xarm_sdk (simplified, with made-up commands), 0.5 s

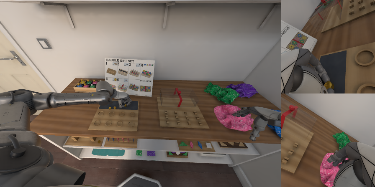R 477 -401 959, 0 0 -100, 100 0 0, 104, tips 9 -10 133, 25 112 135, 6 113 135, -11 113 131. L 568 251 813, 0 -1 -100, -70 72 -1, 4, tips 17 -37 123, 19 -68 124, 6 -47 80, -11 -43 71. Base. Head 14 42. Camera 135 19 1371, 72 18 -67, 24 -97 0
right.set_servo_cartesian([477.3, -400.7, 958.5, -179.9, 0.1, 90.0])
right.set_gripper_position(850)
right.move_thumb(8.8, -10.0, 133.1)
right.move_index(24.9, 112.3, 134.9)
right.move_middle(6.5, 112.7, 135.3)
right.move_ring(-11.4, 113.1, 131.3)
left.set_servo_cartesian([568.0, 250.5, 812.8, -179.6, -0.3, -135.8])
left.set_gripper_position(32)
left.move_thumb(17.4, -36.9, 122.7)
left.move_index(18.6, -67.5, 123.7)
left.move_middle(6.4, -46.6, 79.6)
left.move_ring(-10.7, -43.2, 71.2)
base.move(0.0, 0.0, 0.0)
head.move(14.0, 42.0)

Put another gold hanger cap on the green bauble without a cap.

right.set_servo_cartesian([477.7, -400.5, 958.5, -179.9, 0.1, 90.0])
right.move_thumb(8.8, -9.9, 133.1)
right.move_index(24.9, 112.2, 134.9)
right.move_ring(-11.4, 113.0, 131.4)
left.set_servo_cartesian([575.2, 275.5, 851.5, -179.7, -0.4, -132.5])
left.set_gripper_position(0)
left.move_thumb(17.4, -44.2, 119.8)
left.move_index(19.4, -59.6, 120.8)
left.move_middle(6.5, -46.6, 74.7)
left.move_ring(-10.7, -43.8, 66.5)
base.move(0.0, -0.1, 0.0)
